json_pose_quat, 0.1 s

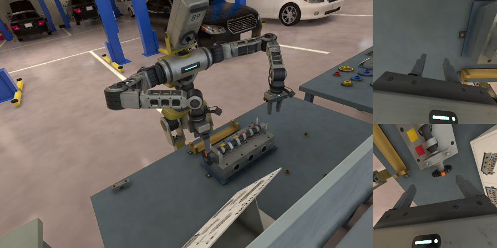R 437 -191 197, 1 3 -100, 98 -19 1, 100. L 420 299 122, 0 0 -100, -24 -97 0, 43. Base. Camera 994 -536 758, -73 38 -57, 54 83 -14
{"right": {"position": [0.437, -0.191, 0.197], "rotation": [0.008, -0.770, -0.638, -0.014], "gripper": 0.100}, "left": {"position": [0.420, 0.299, 0.122], "rotation": [0.002, 0.993, -0.121, 0.001], "gripper": 0.043}, "base": [0.000, 0.000, 0.000]}

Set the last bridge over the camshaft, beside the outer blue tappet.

{"right": {"position": [0.418, -0.227, 0.183], "rotation": [0.013, -0.818, -0.575, -0.022]}}
